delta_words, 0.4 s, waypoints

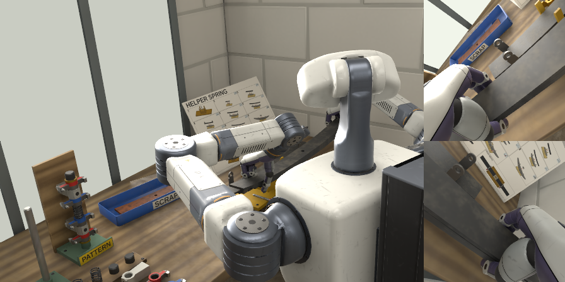R 405 656 1601, 15 97 20, -76 -2 65, 26, tips 16 26 123, 23 69 125, 6 64 124, -10 43 56, -22 42 51. L 74 655 1220, -11 99 -9, 70 1 -72, 27, tips 16 -25 123, 23 -72 125, 6 -63 123, -10 -43 56, -22 -42 51. Base. Camera 1598, -3 38 92, 100 9 0

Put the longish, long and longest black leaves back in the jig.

R left 108 up 24 away 50 tipaway 1 close 15t504538484i498480494m500485493r500499500l500500500 L left 104 up 23 away 54 tipaway 1 close 15t503461483i498520495m499514493r500500500l500500500
